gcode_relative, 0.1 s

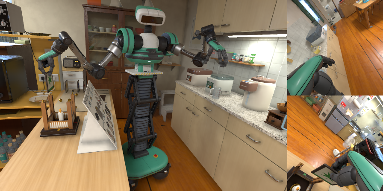R 173 -719 1168, -8 0 -100, -28 -96 2, 0, tips 15 38 125, 24 53 126, 7 53 125, -10 43 56, -22 41 51. L 535 167 1268, 0 0 -100, -100 0 0, 96, tips 15 12 123, 21 -106 124, 4 -106 125, -13 -107 122, -28 -104 102. Base. Camera 1200 -677 1367, -83 46 -32, 47 88 6

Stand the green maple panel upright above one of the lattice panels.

T1 G91 G1 X11.4 Y-5.0 Z-4.0 A-0.2 B0.1 C-0.1 S0.0
